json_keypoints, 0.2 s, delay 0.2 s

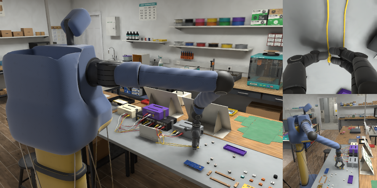R 583 -609 24, 7 1 -100, 99 12 7, 2, tips 0 -15 158, 15 6 160, -15 13 160. Base. Camera -886 -880 890, 86 41 -30, 43 -90 -1
{"arm": {"points": [574.5, -609.8, 144.2, 571.7, -610.6, 23.7, 593.5, -607.9, 25.2], "thumb": [0.0, -15.2, 158.2], "index": [15.2, 6.0, 159.8], "middle": [-15.2, 12.7, 159.9]}, "base": [0.0, 0.0, 0.000]}

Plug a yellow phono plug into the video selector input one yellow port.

{"arm": {"points": [616.3, -567.9, 144.2, 615.1, -568.3, 23.8, 634.6, -564.3, 25.3], "thumb": [0.0, -14.2, 157.8], "index": [15.2, 4.1, 158.5], "middle": [-15.2, 11.4, 159.0]}, "base": [0.0, 0.0, -0.070]}
